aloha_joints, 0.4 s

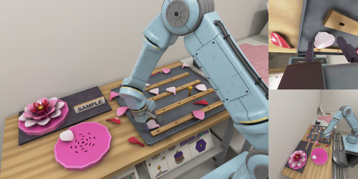R joints -13 39 13 117 -35 45 1, 449 138 28, -14 -19 -97, 53 -84 8, 59. Torso joints 530. Base. Camera -27 386 615, 74 -32 -59, -45 -89 -8
[-0.230, 0.687, 0.219, 2.043, -0.615, 0.789, 0.009, 0.81, 0.530, 0.000, 0.000, 0.000]

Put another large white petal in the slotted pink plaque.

[-0.230, 0.696, 0.213, 2.048, -0.617, 0.771, 0.017, 0.81, 0.530, 0.000, 0.000, 0.000]
